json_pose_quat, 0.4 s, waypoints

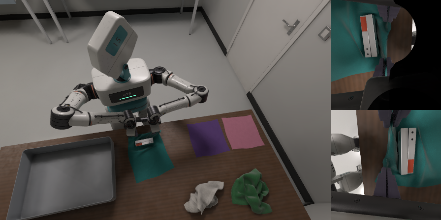R 308 -15 841, 1 7 -100, 94 -33 -1, 2. L 341 99 871, 0 0 -100, -100 8 0, 7. Base. Camera 752 -38 1888, -46 23 -86, 35 93 6
{"right": {"position": [0.308, -0.015, 0.841], "rotation": [0.026, -0.815, -0.578, -0.025], "gripper": 0.002}, "left": {"position": [0.341, 0.099, 0.871], "rotation": [0.001, 0.680, -0.734, 0.002], "gripper": 0.007}, "base": [0.000, 0.000, 0.000]}

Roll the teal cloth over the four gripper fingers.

{"right": {"position": [0.327, -0.022, 0.856], "rotation": [0.026, -0.780, -0.624, -0.020], "gripper": 0.000}, "left": {"position": [0.349, 0.100, 0.869], "gripper": 0.008}}
